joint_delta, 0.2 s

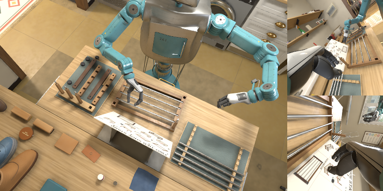R joints 36 38 -38 120 35 -56 -46, 535 -133 155, 78 -11 -62, 14 99 0, 28, tips 15 25 124, 21 68 125, 4 68 125. L joints 84 71 -66 84 131 -73 -61, 490 340 282, 10 -28 -95, -33 90 -30, 19, tips 15 -30 124, 21 -64 125, 4 -64 125. Torso joints 344. Base. Camera 1009 -17 1271, -43 -5 -90, -22 97 5

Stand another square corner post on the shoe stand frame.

R460588535499561567476499t499500500i500500500m500500500 L500500500500499500501501t500501500m500500500 B500500500
